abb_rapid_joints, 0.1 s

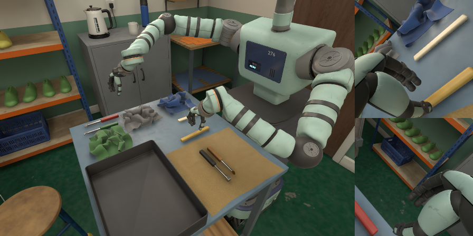R joints 97 61 -92 80 -148 98 -85, 652 -340 133, 23 6 -97, 26 -97 0, 38, tips 13 14 105, 18 64 105, 3 64 105. L joints 58 33 -46 110 92 -86 15, 430 -14 60, 0 -1 -100, -13 99 -1, 27, tips 12 -19 105, 17 -60 106, 4 -59 105. Torso joints 201. Base. Camera 829 481 576, -42 -68 -60, -85 53 -1
T_ROB_R: MoveAbsJ [97.1,61.2,-91.9,80.4,-147.5,98.1,-84.7], vmax, fine, tool0;
T_ROB_R: g_MoveTo 37.6;
T_ROB_R: Set_thumb [12.8,14.1,104.6];
T_ROB_R: Set_index [17.7,64.4,105.3];
T_ROB_R: Set_middle [3.5,64.2,104.9];
T_ROB_L: MoveAbsJ [57.6,32.9,-46.3,109.7,92.1,-86.0,14.7], vmax, fine, tool0;
T_ROB_L: g_MoveTo 27.4;
T_ROB_L: Set_thumb [12.1,-19.3,104.8];
T_ROB_L: Set_index [17.1,-59.6,105.8];
T_ROB_L: Set_middle [4.0,-59.0,105.3];
Set_torso [201.1];
Set_base [0.0,0.0,0.0];

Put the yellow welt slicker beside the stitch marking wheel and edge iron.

T_ROB_R: MoveAbsJ [97.1,61.1,-91.9,80.3,-147.5,98.1,-84.6], vmax, fine, tool0;
T_ROB_R: g_MoveTo 37.8;
T_ROB_R: Set_thumb [13.1,13.8,104.1];
T_ROB_R: Set_index [17.7,64.6,105.3];
T_ROB_R: Set_middle [3.5,64.4,104.9];
T_ROB_L: MoveAbsJ [58.0,31.8,-46.7,107.8,94.5,-86.3,10.0], vmax, fine, tool0;
T_ROB_L: g_MoveTo 27.5;
T_ROB_L: Set_thumb [12.3,-18.8,104.8];
T_ROB_L: Set_index [17.1,-59.7,105.8];
Set_base [-0.2,0.0,0.0];
